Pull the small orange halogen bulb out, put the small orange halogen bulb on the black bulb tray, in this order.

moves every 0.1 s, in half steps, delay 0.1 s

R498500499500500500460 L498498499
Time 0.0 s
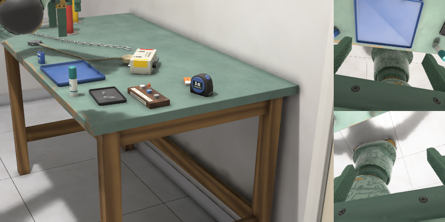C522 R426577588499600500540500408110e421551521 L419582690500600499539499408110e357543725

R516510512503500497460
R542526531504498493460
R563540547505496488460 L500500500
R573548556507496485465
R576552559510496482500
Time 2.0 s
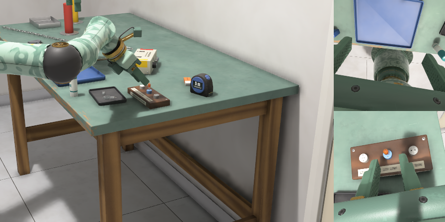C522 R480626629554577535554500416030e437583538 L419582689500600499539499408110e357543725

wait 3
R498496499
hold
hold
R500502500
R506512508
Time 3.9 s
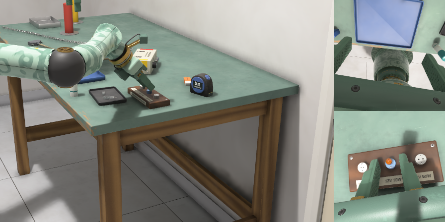C522 R484632633554577535554500416030e438588543 L419582689500600499539499408110e357543725

hold
hold
hold
R500494500500500500497
R500488500
R499478502
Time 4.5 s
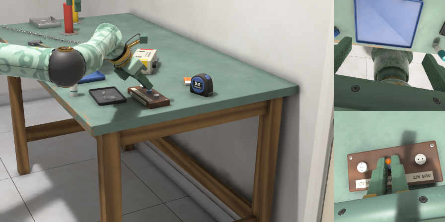C522 R484632633554577534554500416008e438587543 L419582689500600499539499408110e357543725

R499470502
R498466499501500498500
R498472499
R498482499
hold
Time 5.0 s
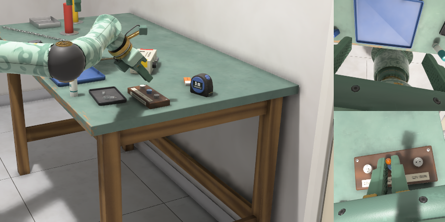C522 R484625633554577534554500416008e438584543 L419582689500600499539499408110e357543725

hold
R500498500
R499498502502500501500
R494494500503508508500
R490492499506518518500
R487490502506524524500
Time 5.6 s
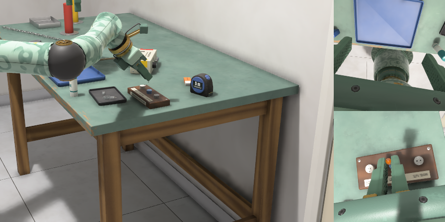C522 R484624633552578534550503414008e439583543 L419582689500600499539499408110e357543725

R483492504505524528500
R480494501506526529500
R479494503508526528500
R477496502506526527500
R476496503505526528500
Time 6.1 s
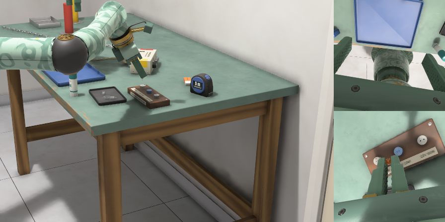C522 R479622634538588528526518405008e440581548 L419582689500600499539499408110e357543725

R476498503506526529500
R476500503508526528500
R473502503508526528500
R470502503506526527500
R473504503505526528500
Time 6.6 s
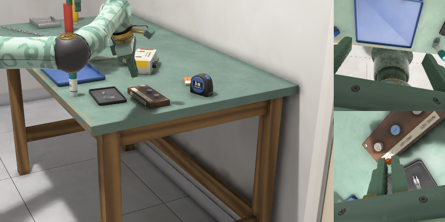C522 R473622635520595526497527404008e440581551 L419582689500600499539499408110e357543725

R473504503506526529500
R473506503508526528500
R473508503508526528500
R473508503508526528500
R473510503505526528500
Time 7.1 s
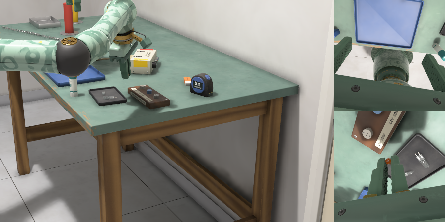C522 R465625636499596529463527411008e440585552 L419582689500600499539499408110e357543725

R475510505506526527500
R475512505508526528500
R477514502508526528500
R480514501506526529500
R480516501506526529500
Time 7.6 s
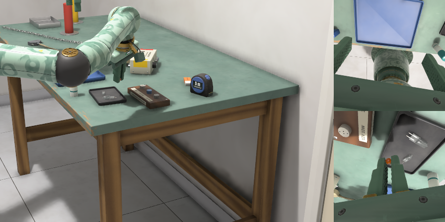C522 R459628637484592535439519423008e440591552 L419582689500600499539499408110e357543725

R482518503506526527500e494540492
R485518502506526527500
R487518502506526527500
R492516501507522522500
R494514500506516518500
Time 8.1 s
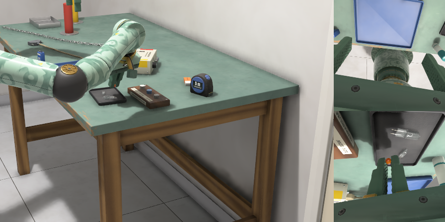C522 R456633637471584545420504441008e438600549 L419582689500600499539499408110e357543725

R497506500502508510500
R497500500500504503500
hold
hold
R500500500
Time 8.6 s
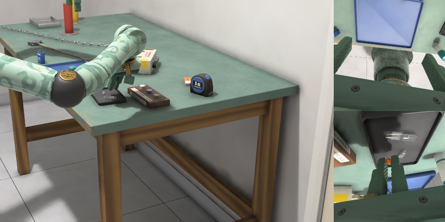C522 R455634637469582548416500446008e437603548 L419582689500600499539499408110e357543725

R500504500
R498508499
R497508497
R498508499
R497508500
